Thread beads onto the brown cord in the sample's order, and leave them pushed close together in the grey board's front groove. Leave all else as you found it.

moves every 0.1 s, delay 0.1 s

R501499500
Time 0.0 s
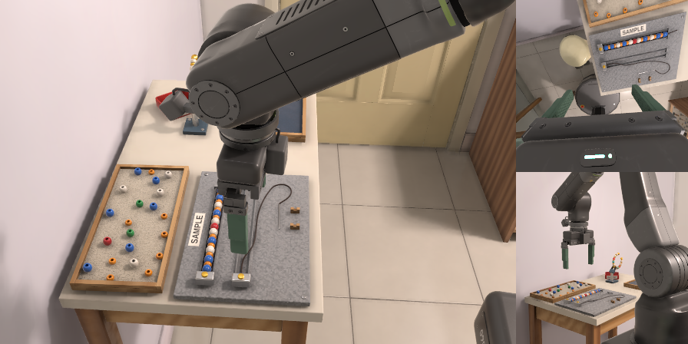C541 R497619365500600500519500598110e560501331

B500497501
B501488503
R501500500 B501475506
B502462509
B503451512
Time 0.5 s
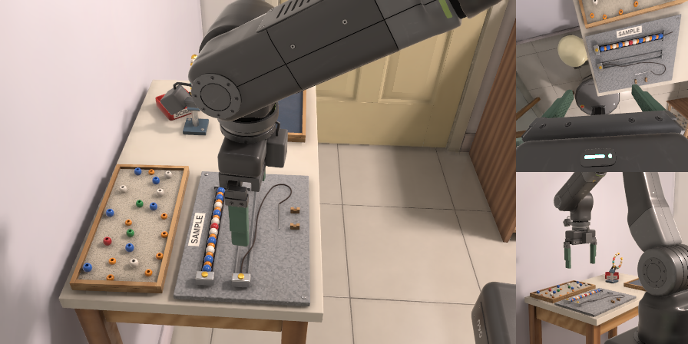C541 R498619370500600500518500598110e560501335

B503444514
B503439515
B504436515
B504435515
B504437515
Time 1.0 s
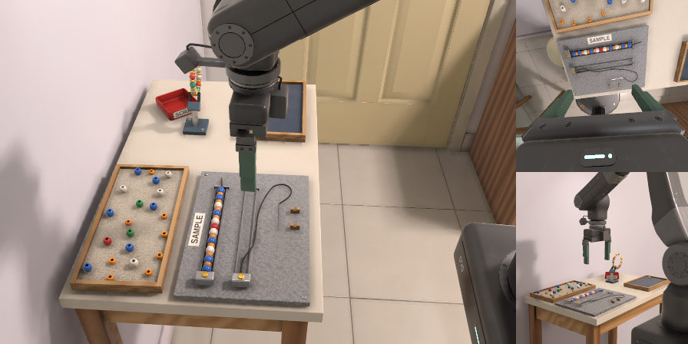C541 R499619395500600500513500599110e563501362

B504442514
B503450513
B502460510
B501471507
B501483504
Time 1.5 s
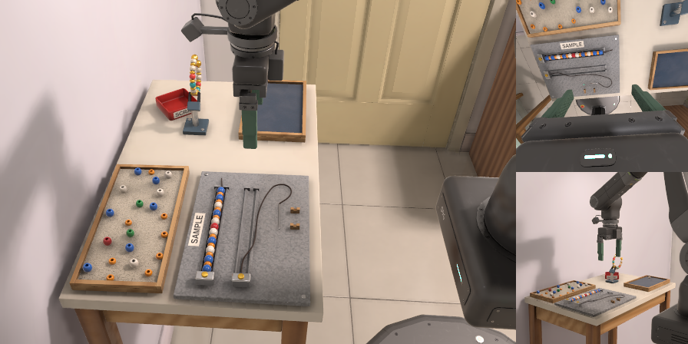C541 R499619417500600500508500600110e565501388

hold
hold
hold
hold
hold
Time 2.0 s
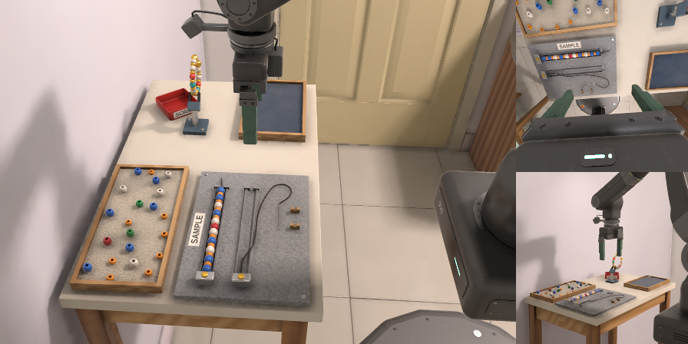C541 R499619418500600500508500600110e565501392

hold
hold
R502505492500500500460
R503512483500500500460
R505519473500500500460
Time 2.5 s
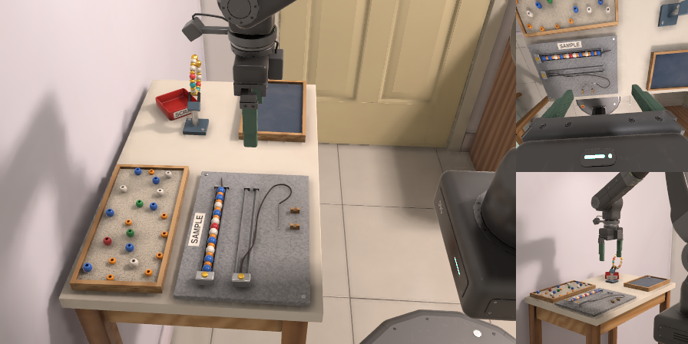C541 R499621417500600500508500600110e564501392

R506523467500500500460
R505520471500500501460
R504514480500500501460
R503506490500500500460
R501501497500500500474
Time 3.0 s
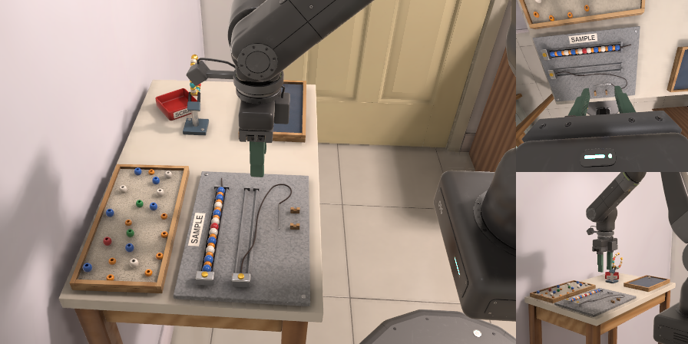C541 R501630403500600500508500600036e561503386

hold
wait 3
R501500500
R502500500
hold
hold
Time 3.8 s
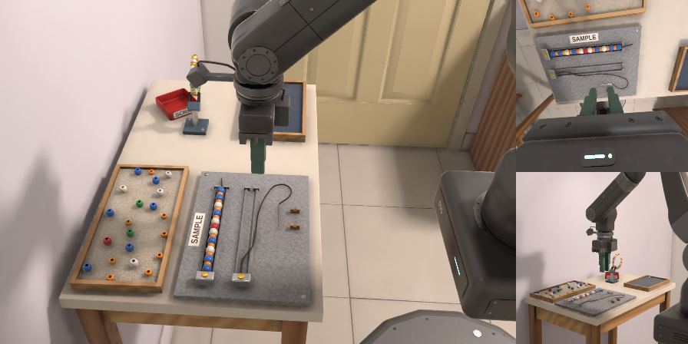C541 R501631403500600500508500600020e560503386

hold
R493503500
R483507501
R471513502500499500500
R462517503
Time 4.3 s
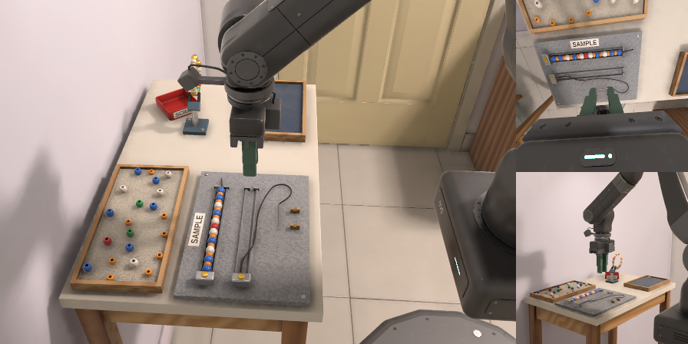C541 R496633404500600500508500600020e557504386

R457519504
R456519504
R457518504500499500500
R457518503
R458518503
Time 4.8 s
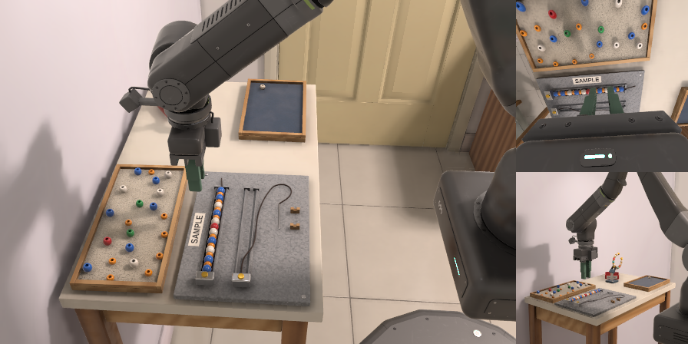C541 R473643406501600500506500600020e538517387

R461518503
R471516503
R481514502
R489513501
R493511500
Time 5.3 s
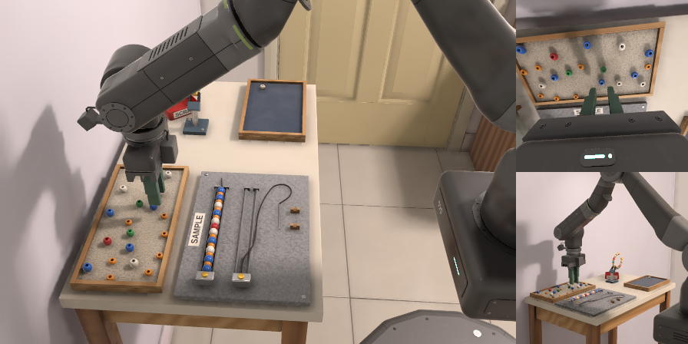C541 R457652407501600500506500600020e524531388

R497507500
hold
hold
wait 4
R501498500
hold
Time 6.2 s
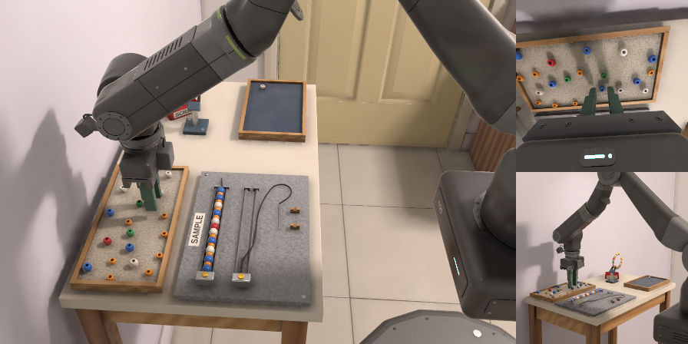C541 R455655407500600500506500600020e521534389

hold
hold
R500503500
R499506500
R499508500
R500506500499499501500
